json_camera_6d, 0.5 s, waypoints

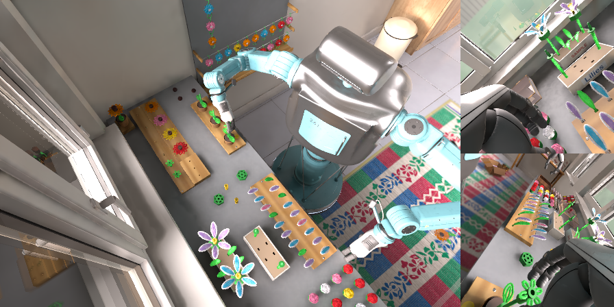R -9 -128 1289, 4 47 88, 34 83 -45, 35, tips 15 20 124, 24 69 126, 6 71 125. L 422 334 990, 3 47 88, 79 -55 26, 28, tips 15 -25 124, 24 -68 126, 6 -68 125. Base. Camera 1248, -3 -47 -88
{"right": {"position": [-0.009, -0.128, 1.289], "rotation": [0.941, -0.315, 0.127, 0.337, 0.827, -0.449], "gripper": 0.035, "thumb": [0.015, 0.020, 0.124], "index": [0.024, 0.069, 0.126], "middle": [0.006, 0.071, 0.125]}, "left": {"position": [0.422, 0.334, 0.990], "rotation": [-0.610, -0.692, 0.387, 0.792, -0.552, 0.261], "gripper": 0.028, "thumb": [0.015, -0.025, 0.124], "index": [0.024, -0.068, 0.126], "middle": [0.006, -0.068, 0.125]}, "base": [0.000, 0.000, 0.000]}

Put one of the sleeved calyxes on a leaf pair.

{"right": {"position": [-0.007, -0.122, 1.303], "rotation": [0.941, -0.315, 0.127, 0.337, 0.827, -0.449], "gripper": 0.020, "thumb": [0.017, 0.026, 0.123], "index": [0.024, 0.066, 0.126], "middle": [0.006, 0.069, 0.125]}, "left": {"position": [0.421, 0.334, 0.990], "rotation": [-0.610, -0.692, 0.387, 0.792, -0.552, 0.261], "gripper": 0.028, "thumb": [0.015, -0.025, 0.125], "index": [0.024, -0.068, 0.126], "middle": [0.006, -0.068, 0.125]}, "base": [0.000, 0.000, 0.000]}
